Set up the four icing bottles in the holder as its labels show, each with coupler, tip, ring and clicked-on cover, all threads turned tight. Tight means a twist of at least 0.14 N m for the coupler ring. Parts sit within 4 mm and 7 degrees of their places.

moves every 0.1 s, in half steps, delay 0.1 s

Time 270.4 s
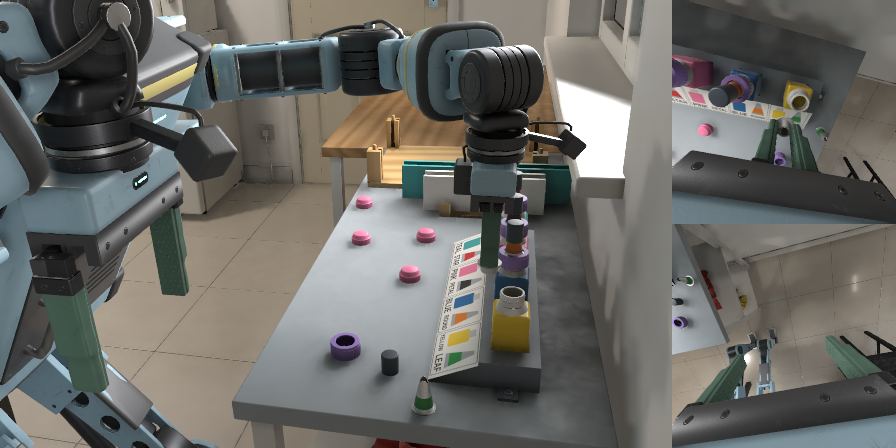C524 R462564349500600500476500403110e413538298 L546594427499600500474499403018e514545498

L521518479
L508516494
L502508499
hold
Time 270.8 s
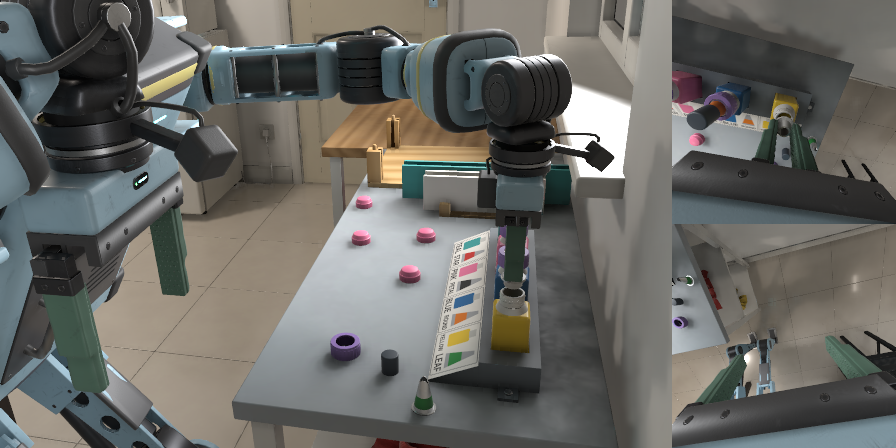C524 R462564349500600500476500403110e413538298 L550596422500600500474500403018e513546489

hold
hold
L500504500e499494502
L498508499
L498510499
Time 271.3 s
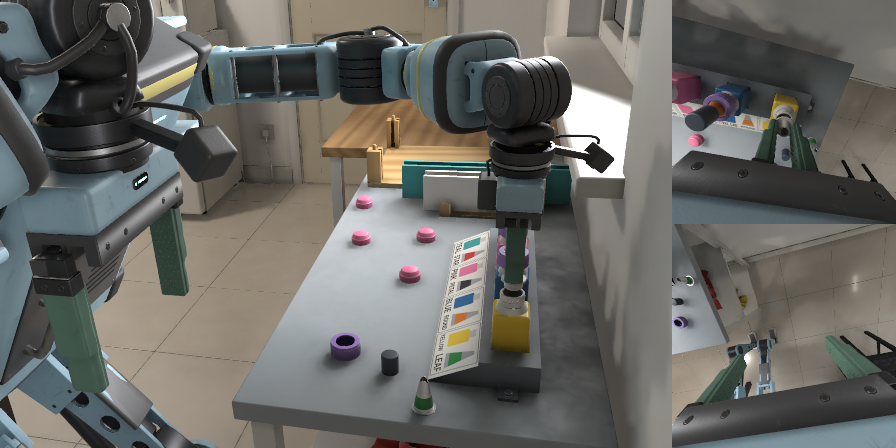C524 R462564349500600500476500403110e413538298 L550597422500600500474500403018e513546489

L500512500
L500512500
L500510500
L500510500
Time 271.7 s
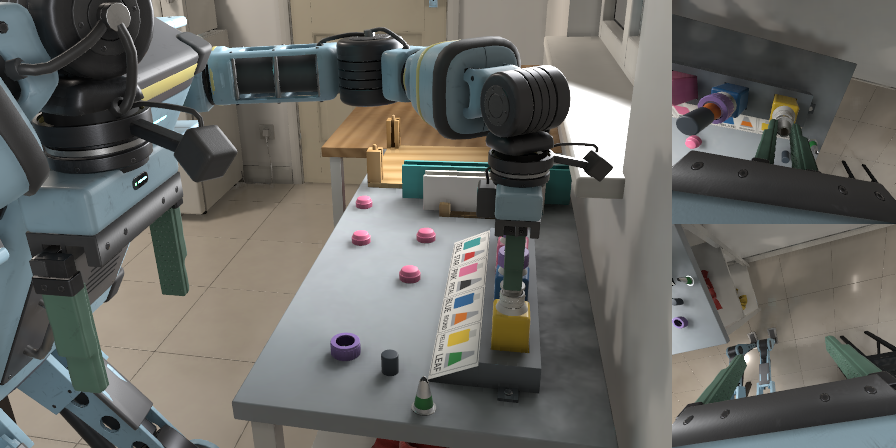C524 R462564349500600500476500403110e413538298 L550599422500600500475500403018e513547489

L500510500
hold
hold
L500502500500500500512
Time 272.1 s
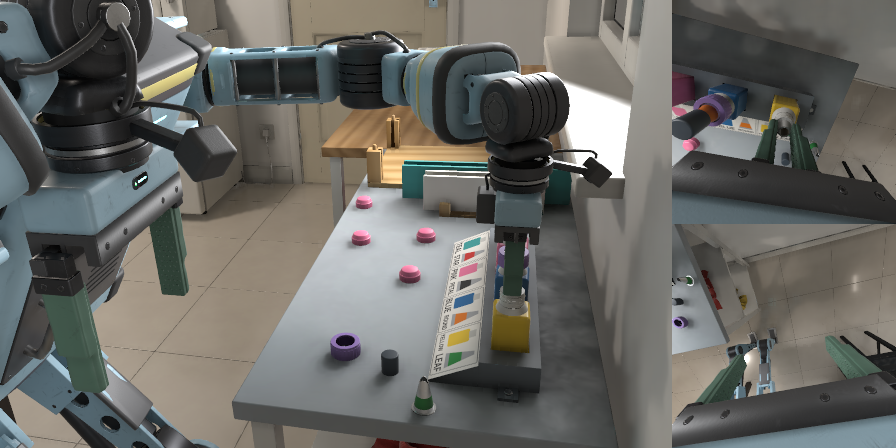C524 R462564349500600500476500403110e413538298 L550601422500600500475500403018e513548489

hold
L500502500
hold
L498496499
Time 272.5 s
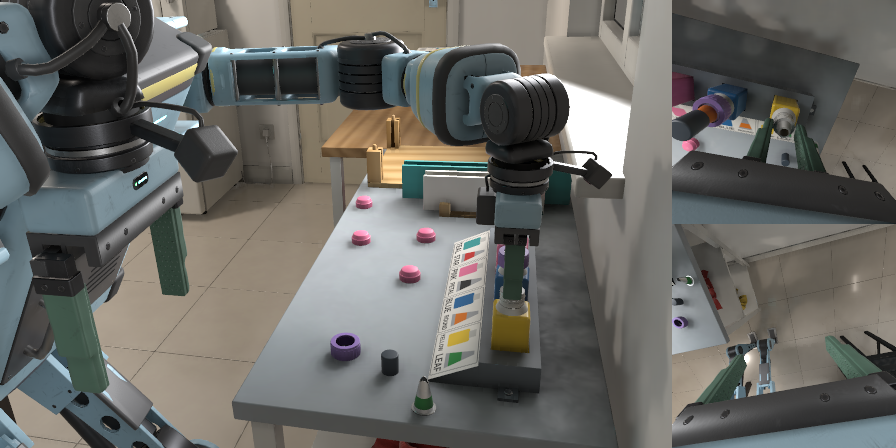C524 R462564349500600500476500403110e413538298 L550601422500600500475500403030e513548490

L495472496
L486454491500500500506
L456478472
L428518455
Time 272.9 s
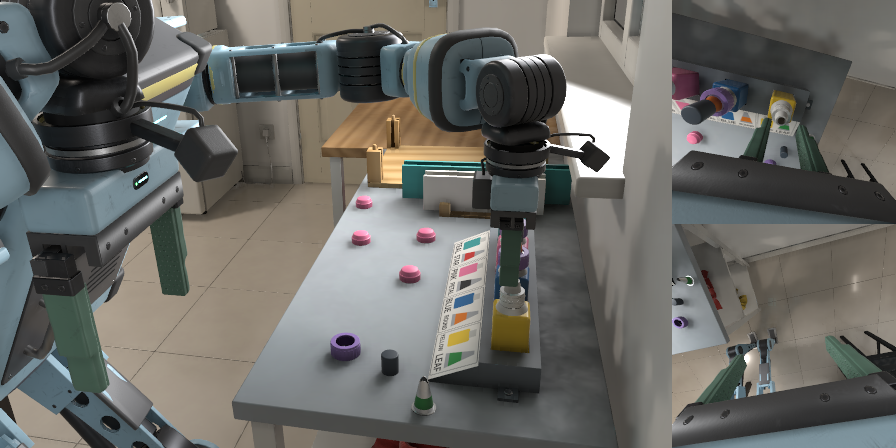C524 R462564349500600500476500403110e413538298 L547595421500600499475499403036e513545489

L420548448e497520476
L423564449e495528475
L429570453e494534473
L434568457
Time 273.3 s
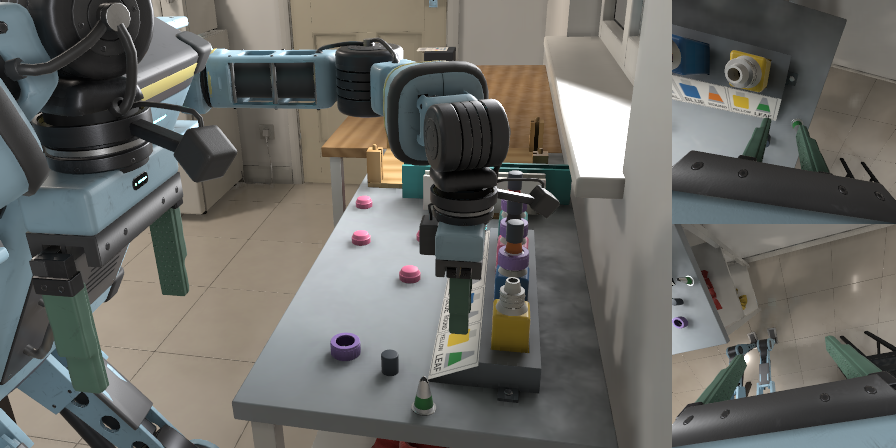C524 R462564349500600500476500403110e413538298 L530606409500600500475500403036e512549485

L449550468
L467534479
L485514489
hold
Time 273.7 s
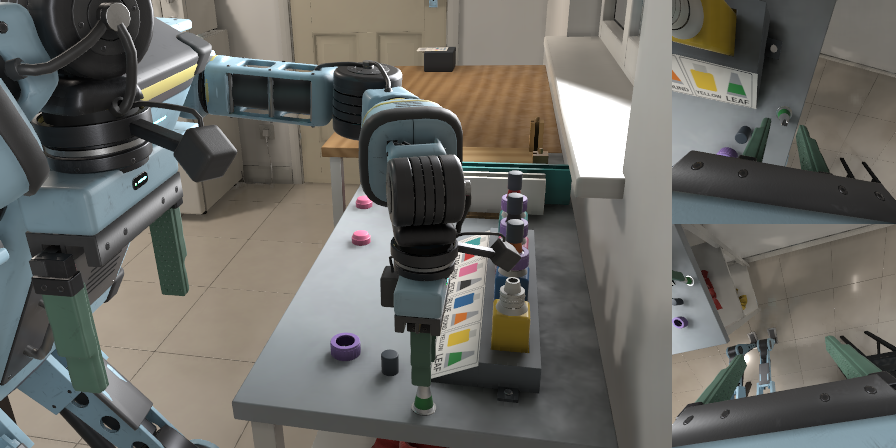C524 R462564349500600500476500403110e413538298 L520616403500600500474500403036e510556480

hold
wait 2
L503518503
L505536504
L504544501
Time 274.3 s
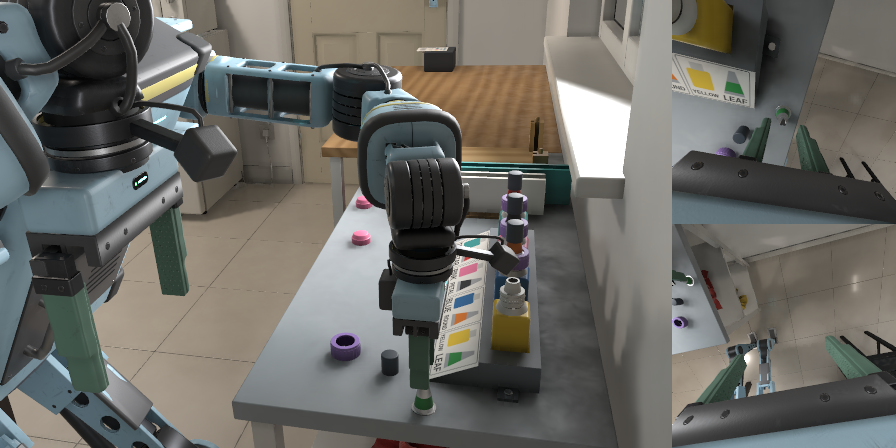C524 R462564349500600500476500403110e413538298 L521617403500600500474499403036e510557479

L500538500
L498526499
L500516500
L500508500
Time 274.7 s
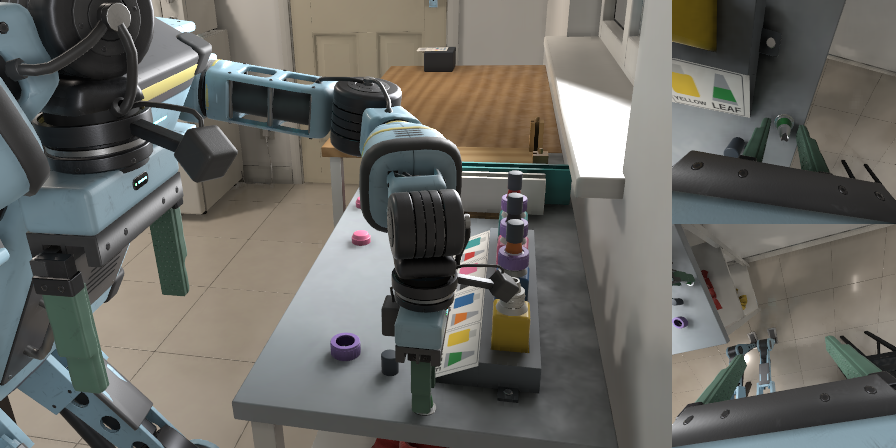C524 R462564349500600500476500403110e413538298 L521626403500600500475500403036e510561479

hold
hold
L500500500500500500479
hold
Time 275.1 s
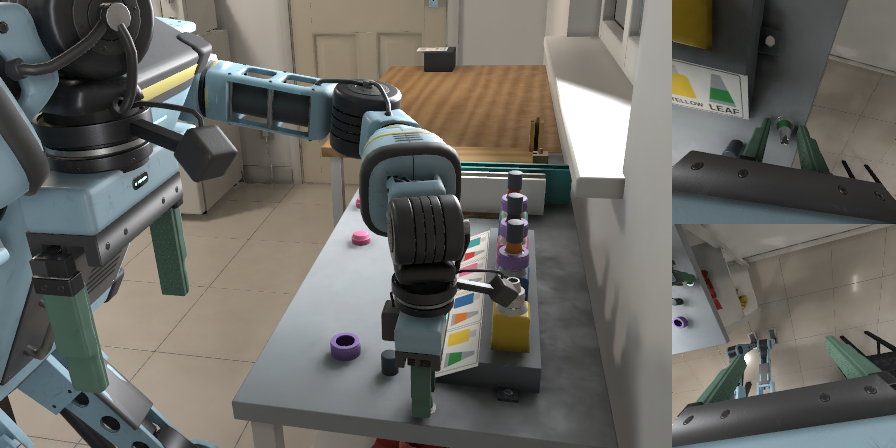C524 R462564349500600500476500403110e413538298 L521627403500600500474500403036e509562479

hold
hold
L500496500
L502474501500500500493
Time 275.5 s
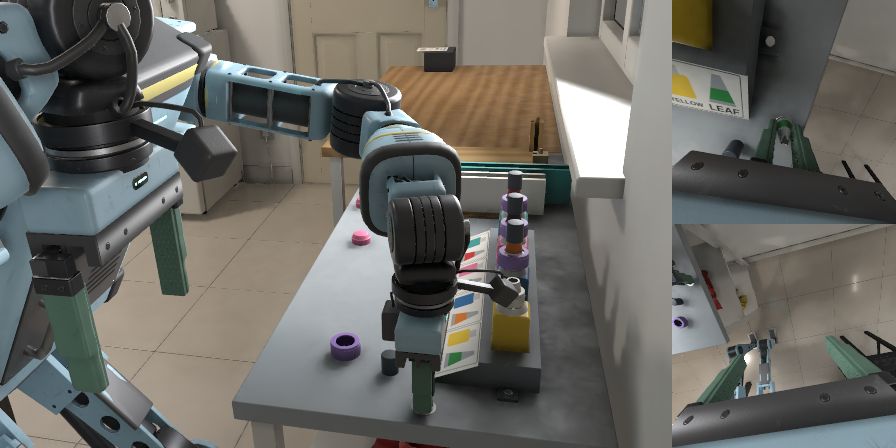C524 R462564349500600500476500403110e413538298 L521627404500600500474500403020e509562479

L505448504e506466506
L519426512500500500504e509454513
L535414523e509452517
L549416532e508456528
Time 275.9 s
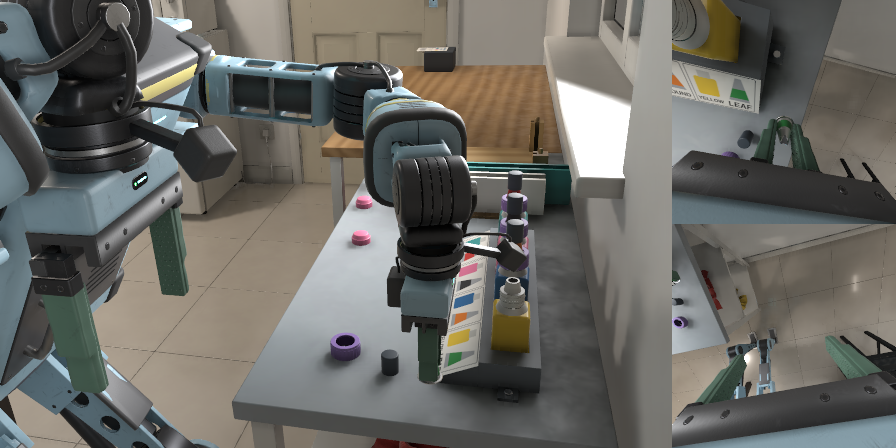C524 R462564349501600500476500403110e413538298 L524614405500600499474500403020e511556481

L558426537e507460525
L565432541
L570438544
L573450548
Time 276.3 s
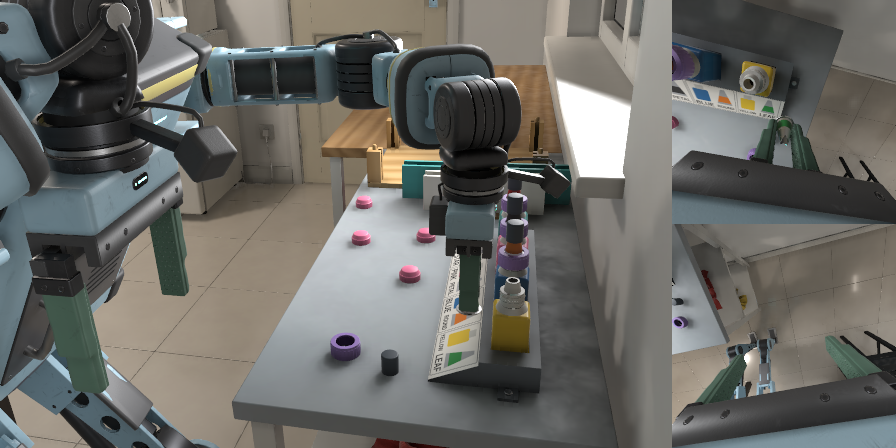C524 R462564349500600500476500403110e413538298 L537598414500600499474499403020e512547486

L572466545
L549494530
L523518515
L506518506
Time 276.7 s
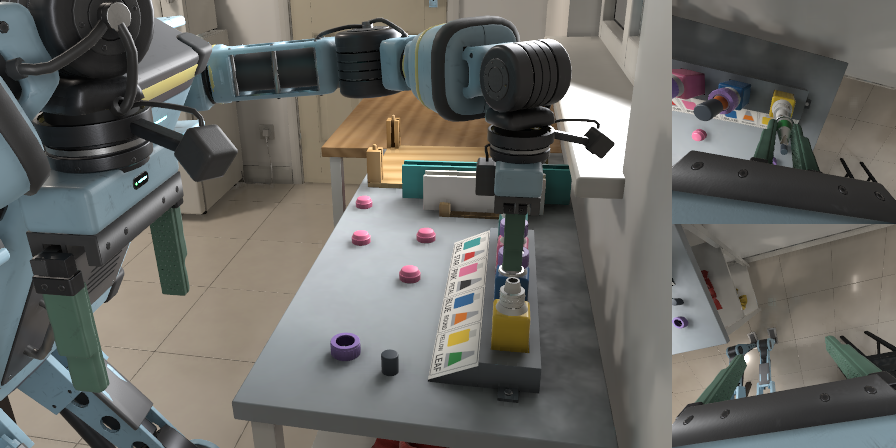C524 R462564349500600500476500403110e413538298 L549593422499600499474499403020e513544489

L502506501
hold
hold
L500504500
L501508498
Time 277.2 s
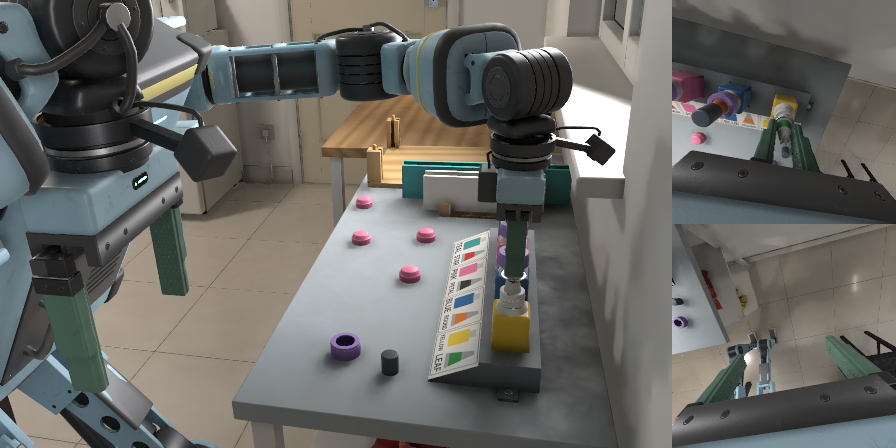C524 R462564349500600500476500403110e413538298 L550594422500600500474500403020e513545489

L502510499
L500510500
L500510500
L500510500
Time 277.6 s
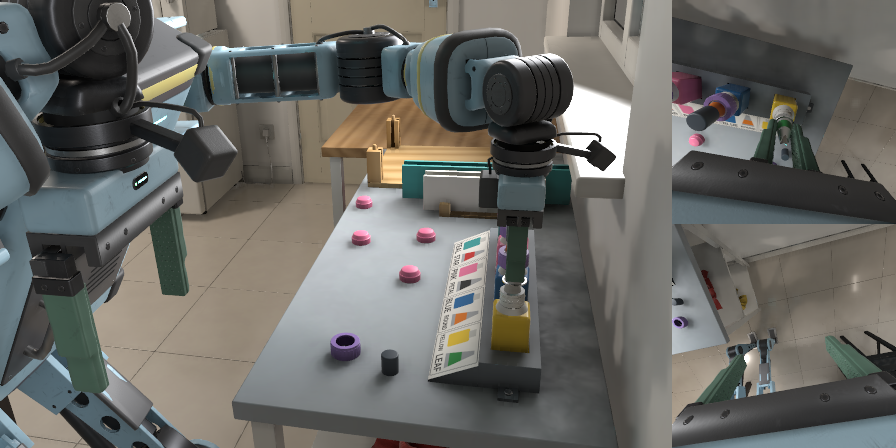C524 R462564349500600500476500403110e413538298 L550596422500600500474500403020e513546489

L500510500
L500510500
L500510500
L500510500
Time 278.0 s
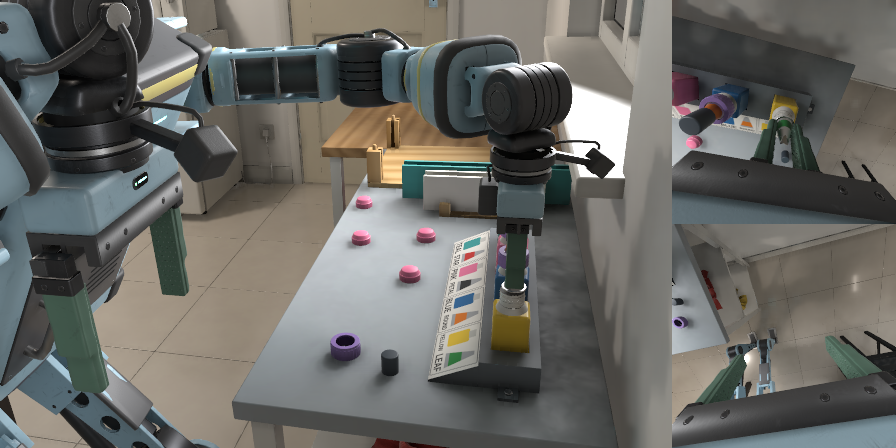C524 R462564349500600500476500403110e413538298 L550599422500600500474500403020e513547489

L500508500
hold
L500500500
hold
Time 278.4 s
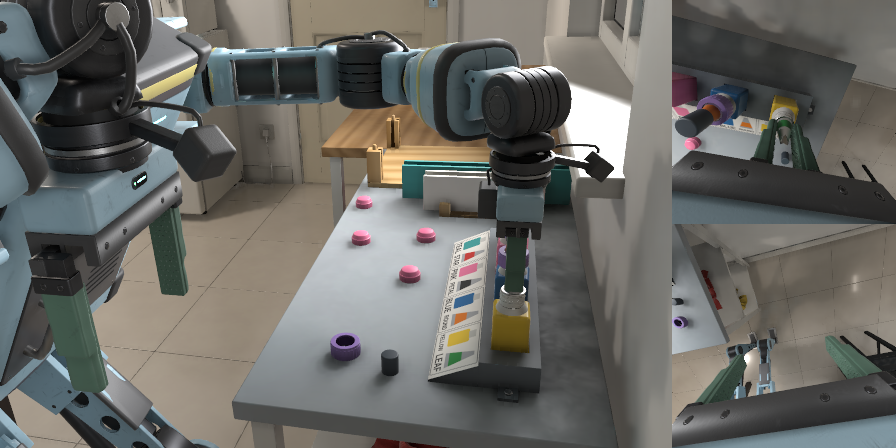C524 R462564349501600500476500403110e413538298 L550599422500600500474500403020e513548489

hold
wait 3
L500500500500500500512
hold
hold
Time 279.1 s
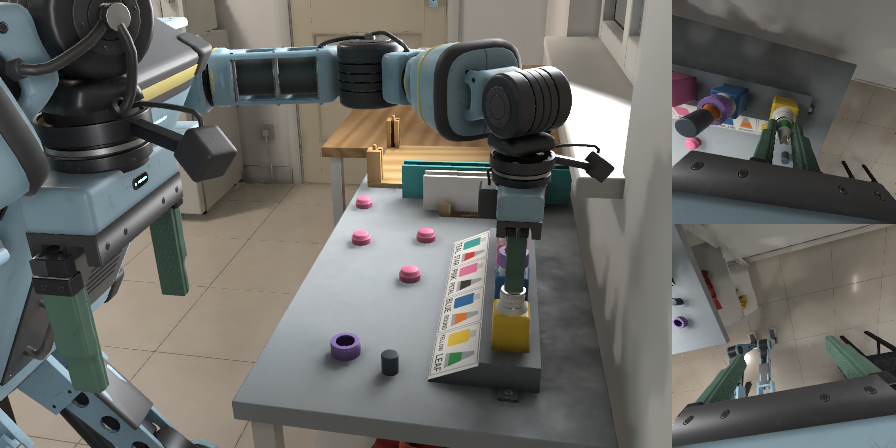C524 R462564349500600500476500403110e413538298 L550599422500600500475500403028e513548489

hold
L493496502500494500500
L480486504500486500500
L457492510500478500500
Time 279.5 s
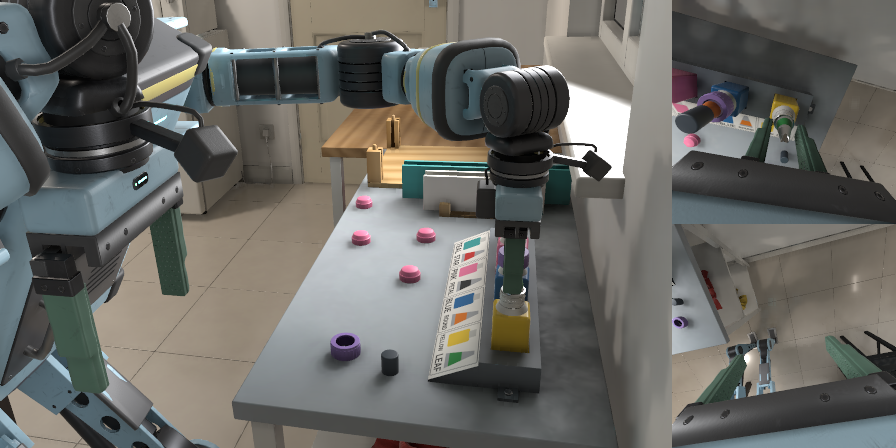C524 R462564349500600500476500403110e413538298 L549599422500600500478500403032e513548490

L433514515500468500500
L419536517499464502522
L415542518499462502500e502520540
L415544518501462502500
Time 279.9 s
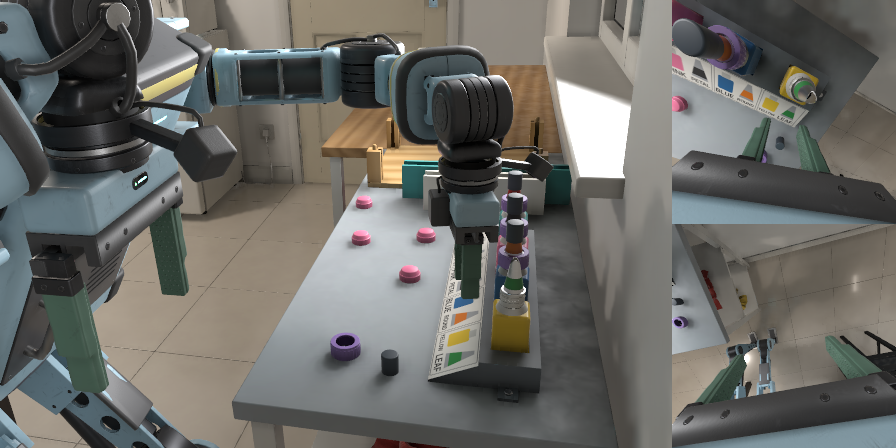C524 R462564349500600500476500403110e413538298 L534603425500600499501499400045e514550498

L418544517501462502500
L418546517499462502500
L419544517500462500500
L419544517502462501500e497524516
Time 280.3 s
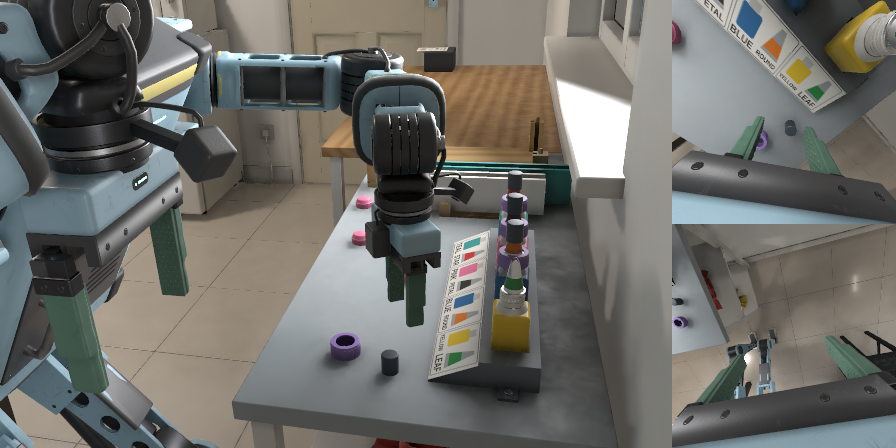C524 R462564349500600500476500403110e413538298 L516612429500600499530499405054e513555505

L422544516501464502500e496524511
L435536514499470502500
L455524511500478500500
L475514507500488500500
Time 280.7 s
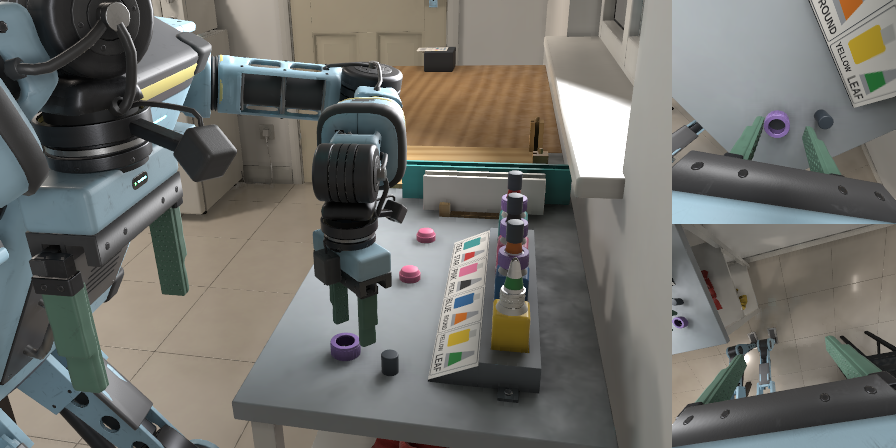C524 R462564349500600500476500403110e413538298 L500621432500600499552500415054e513561508

L489506501
L498502499
hold
hold
L502514499
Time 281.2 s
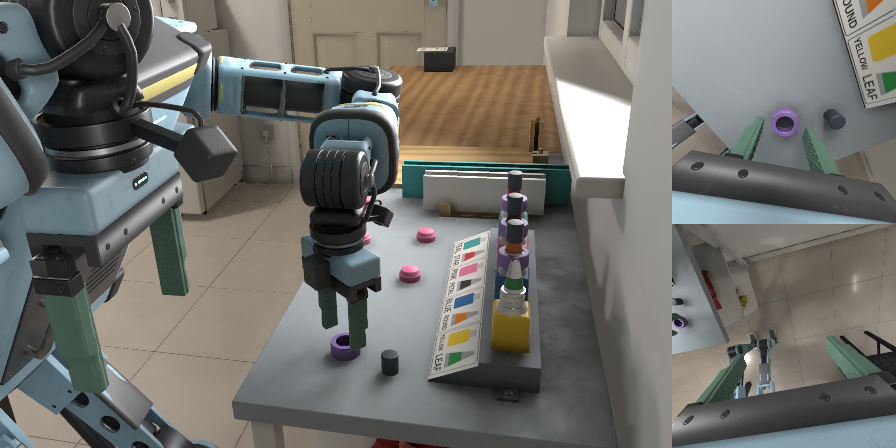C524 R462564349500600500476500403110e413538298 L498622433500600499555500416054e512563508

L502528499
L501528498
L498518499
L500508500
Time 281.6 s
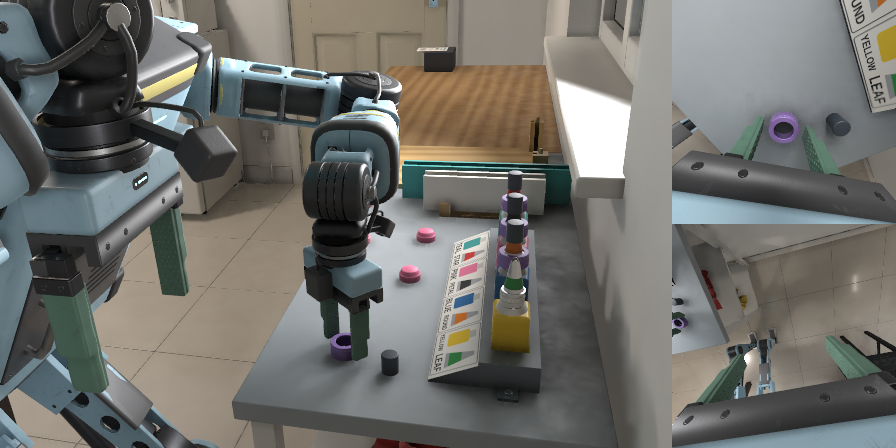C524 R462564349500600500476500403110e413538298 L499626432500600499555500416054e512565508

hold
L500500500
L500500500500500500480
hold
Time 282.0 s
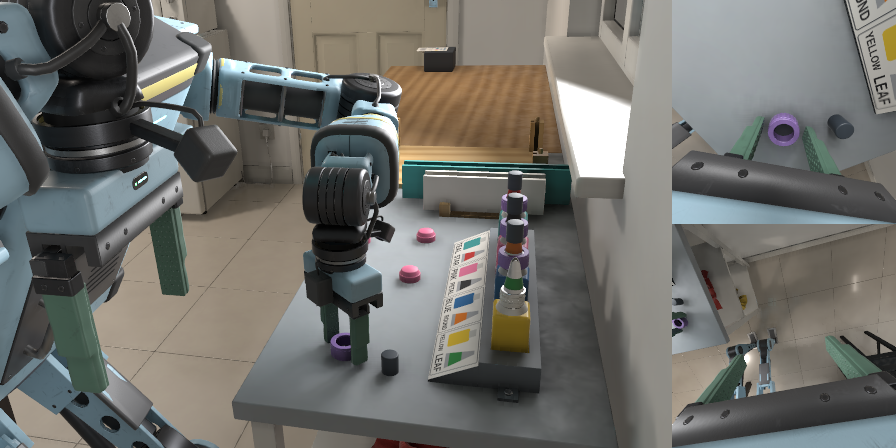C524 R462564349500600500476500403110e413538298 L498628432500600499555500416054e512566508

hold
hold
L502496501500498500500
L506476500500492500495
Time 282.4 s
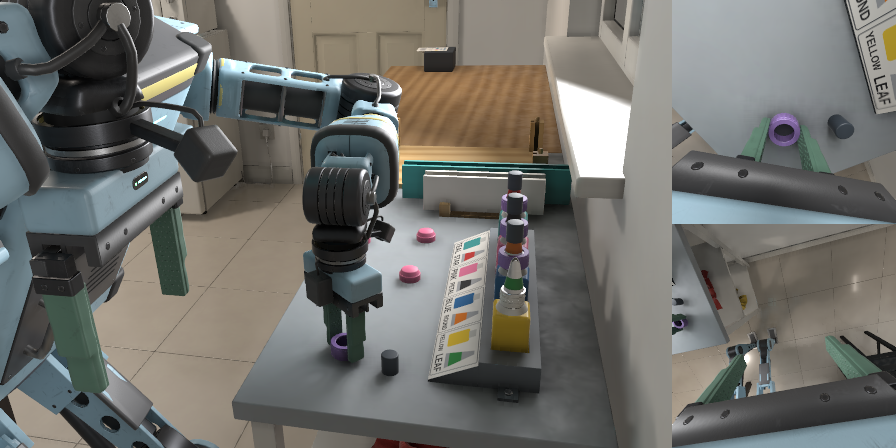C524 R462564349500600500476500403110e413538298 L499628432500600499555500416038e512566508

L516454496500484500500
L536438492500476500500e507462496
L558428488502470501500e508454494
L567424485502468501500e505456489
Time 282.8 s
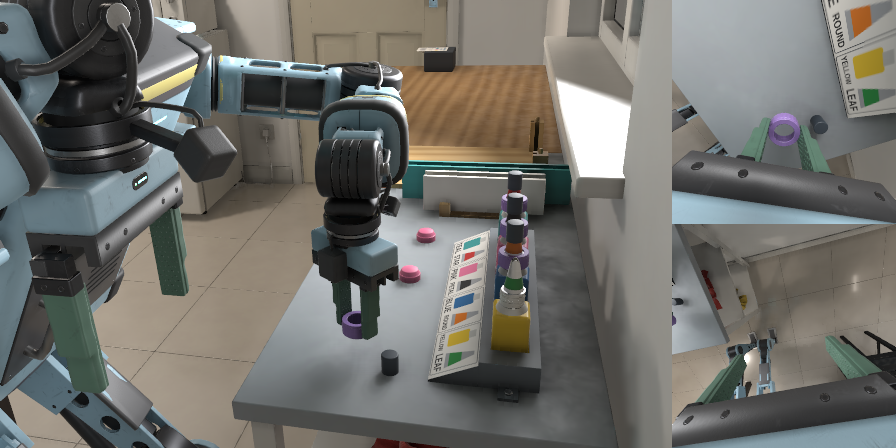C524 R462564349500600500476500403110e413538298 L504617431500600499566500425038e513561508

L572426484500468500500e504458487
L571430486500468500500
L571428486500468500500
L574428485500468500500
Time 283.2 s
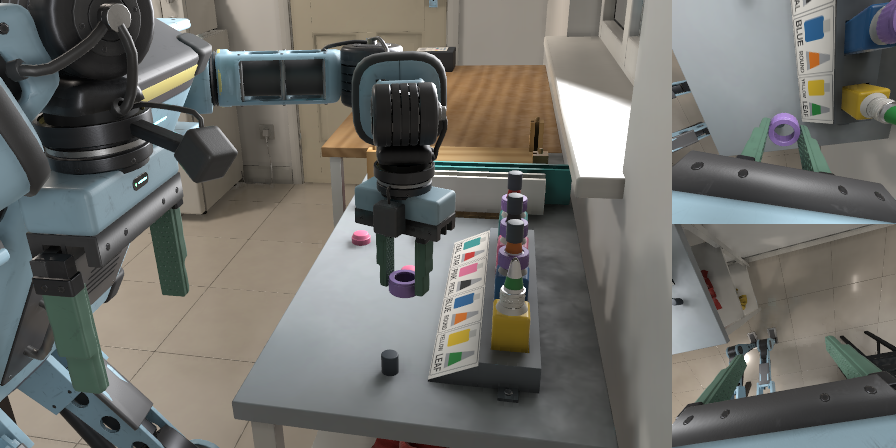C524 R462564349500600500476500403110e413538298 L520601428499600500583501444038e514552505

L576432484500468500500
L578436484501468498500
L578442484501468498500
L581470483501468498500
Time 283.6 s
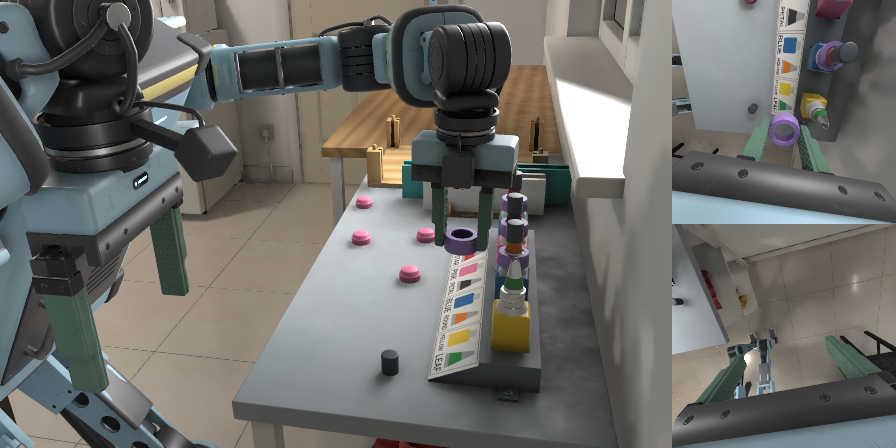C524 R462564349500600500476500403110e413538298 L537586425499600500594501466038e514544498

L576506484501470498500e494494450
L549548490501470498500e496514474
L522576496499472498500e501534496
L506570500498478499500
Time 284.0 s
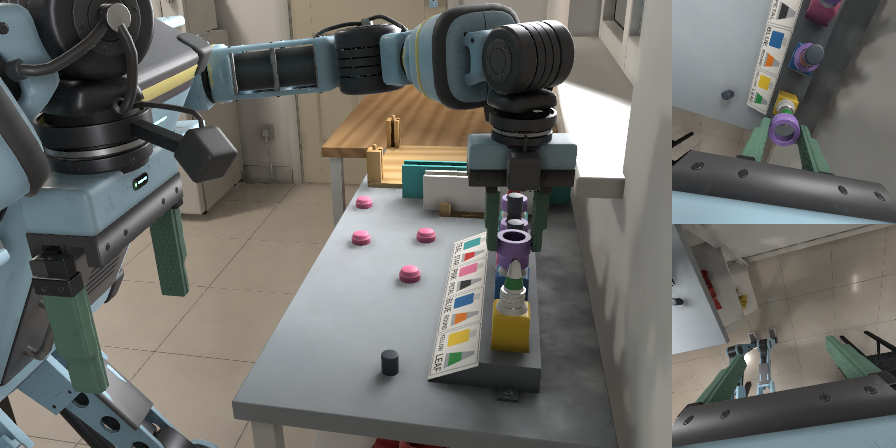C524 R463563348501600500476500403110e413538298 L550589422500600500599500488038e513543489

L500552500500486500500
L501520498
L498506499500498500500
hold
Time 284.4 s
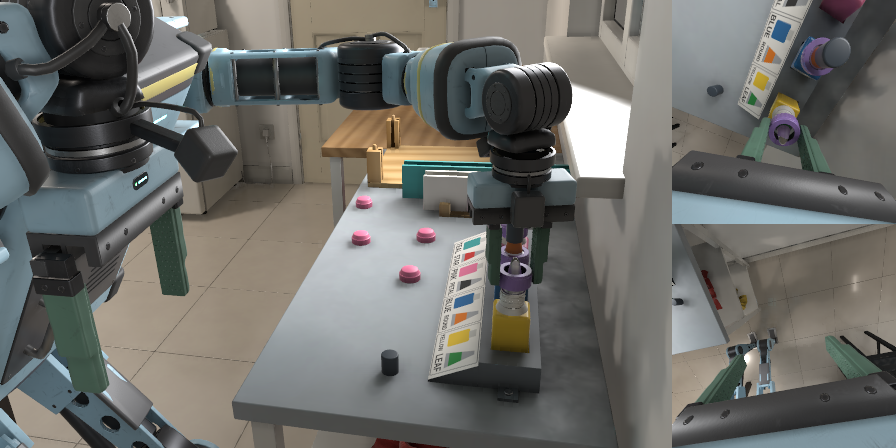C524 R462564349500600500476500403110e413538298 L550598422500600500600500497038e513548489

hold
L500506500
L498510499
L498514499
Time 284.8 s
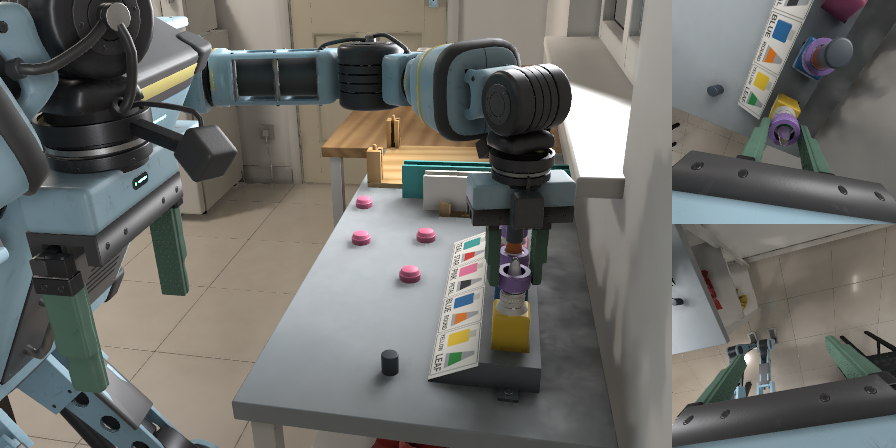C524 R462564349500600500476500403110e413538298 L550599422500600499600500498038e513549489

L500514500
L500512500
L500508500500508500500
L500504500500544500500
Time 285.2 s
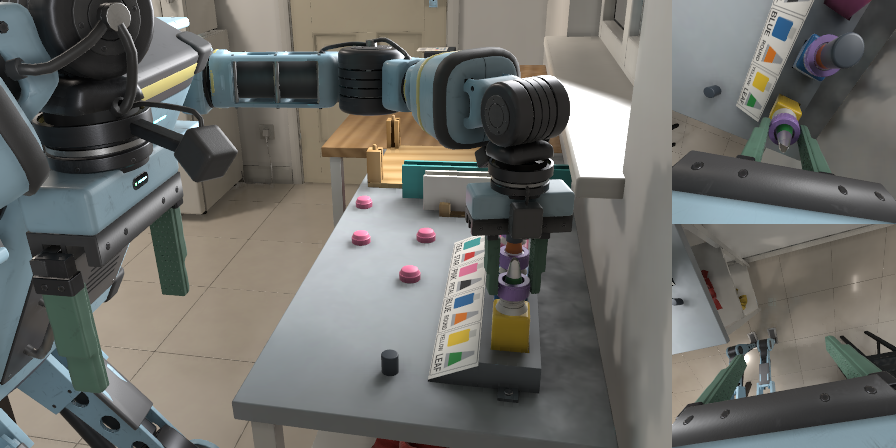C524 R462564349500600500476500403110e413538298 L550602422500600499600500497038e513550489

L500502500500584500500e500498500
L498502499500602500500
L499502502500606500500
L499502502498606499500e501498504
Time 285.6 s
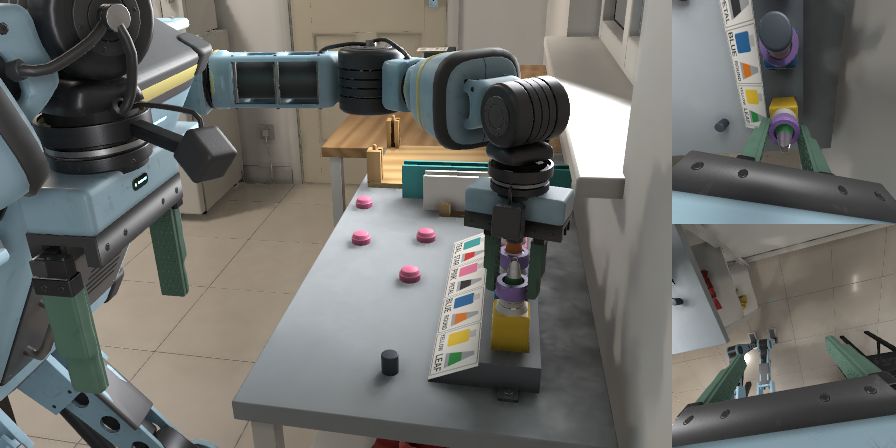C524 R462564349500600500476500403110e413538298 L550602422500600500580500439038e513550489

L499502502498604499500
L499502502501604498500
L500504500501606498500e500498500
L500504500500606500500
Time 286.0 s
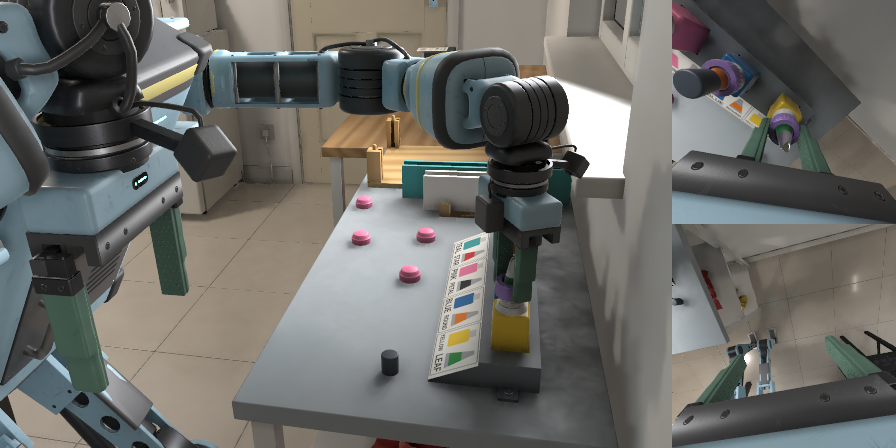C524 R462564349500600500476500403110e413538298 L550602422500600500513500401038e513550490

L500504500500606500500
L499504502498606499500
L499504502498606499500e501496504
L500504500498606499500
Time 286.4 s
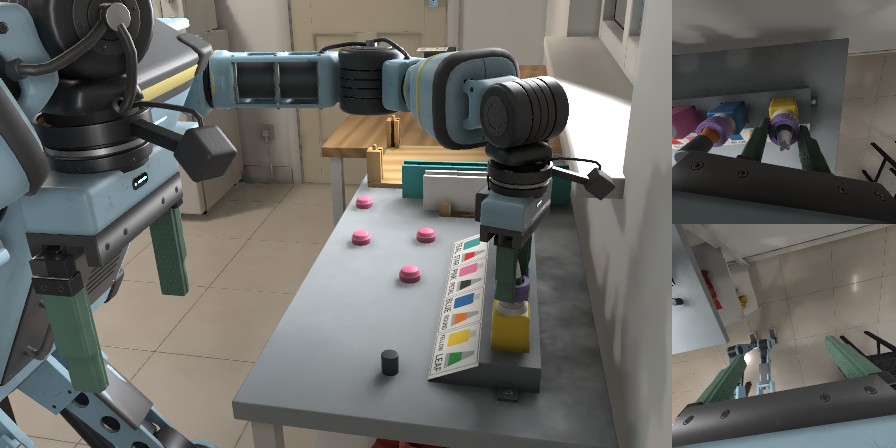C524 R462564349500600500476500403110e413538298 L550602422500600500438499422038e513550490

L500504500500604500500
L500504500500606500500
L500504500500606500500e500498500
L500504500498606499500
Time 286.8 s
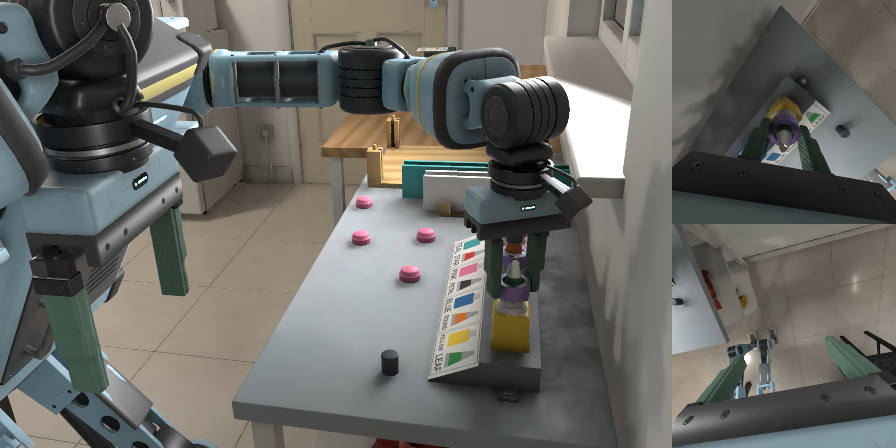C524 R462564349500600500476500403110e413538298 L550602422500600500400500490038e513550490

L500504500498604499500
L500502500500604500500
L500504500501606498500e501496498
L500502500501606498500
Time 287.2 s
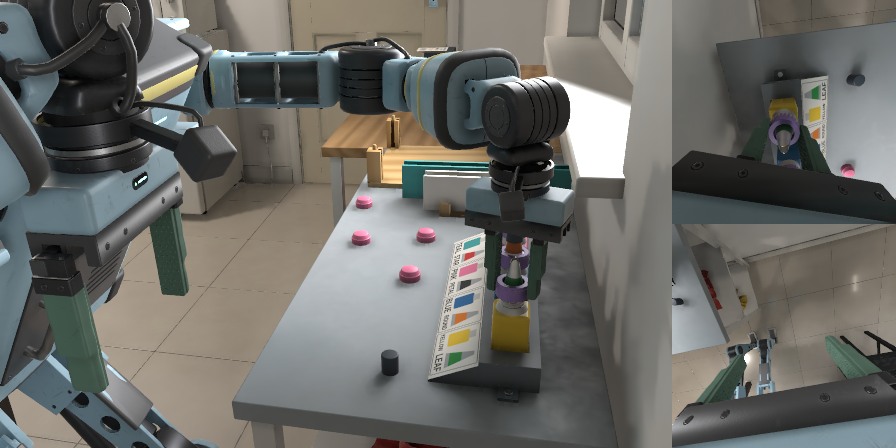C524 R462564349500600500476500403110e413539298 L550602422500600499423500564038e513550490

L500502500500604500500
L500502500500606500500
L501502498498606499500e500496500
L501502498498606499500
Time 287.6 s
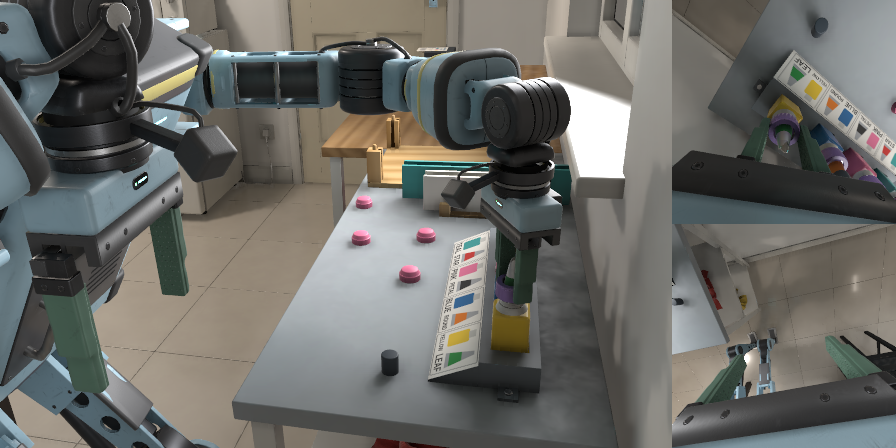C524 R462564349500600500476500403110e413539298 L550602422500600500492500600038e513550489

L501502498499606498500
L501502498499606498500
L500502500498598499500e502498501
L500502500500562500500
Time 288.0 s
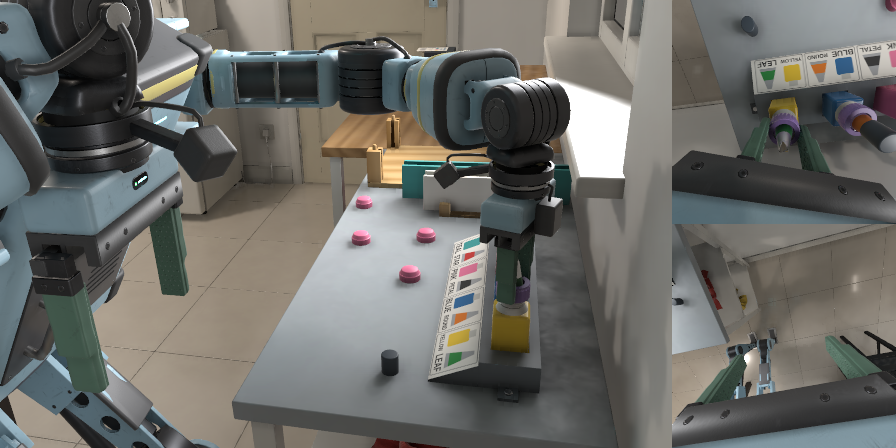C524 R462564349500600500476500403110e413539298 L550602422500600500565500576038e513550489

L500502500500522500500
hold
L500502500
L500502500500500500510
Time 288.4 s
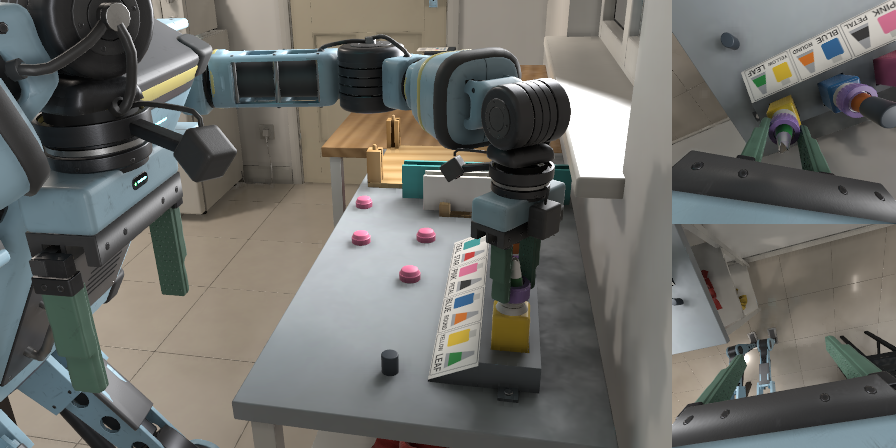C524 R462564349500600500476500403110e413539298 L550603422500600500578500562038e513549489

hold
hold
hold
L500500500498490499500
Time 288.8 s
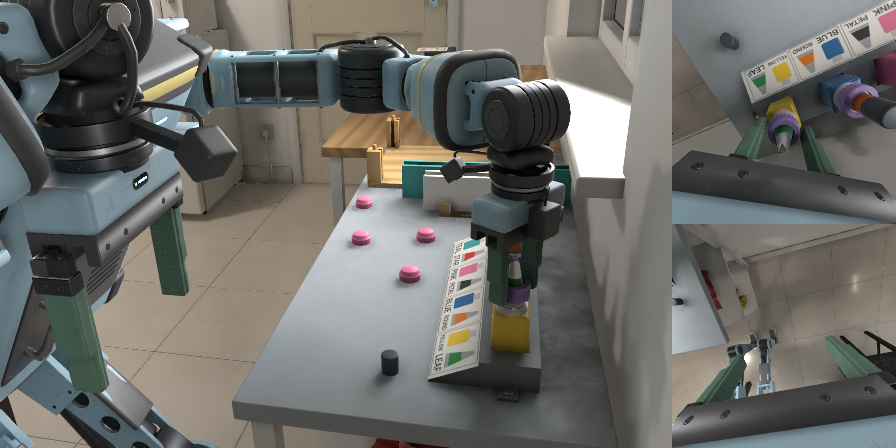C524 R462564349500600500476500403110e413539298 L550603422500600500578500562048e513549489

L500500500500452500500
L500500500499412502500
L500500500499394502500e500498500
L499500502501390502500
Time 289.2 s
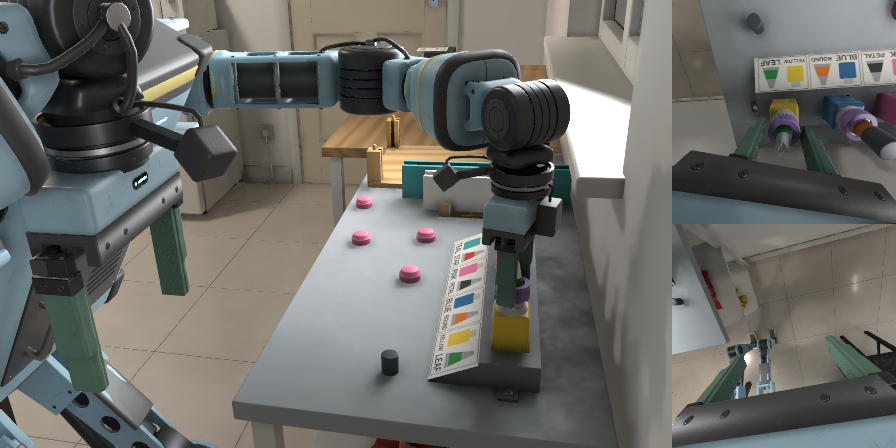C524 R462564349500600500476500403110e413539298 L550603422500600499543501590048e513550489

L500498500502390501500
L498502499500390500500e502500501
L498500499500390500500
L499500502499388502500
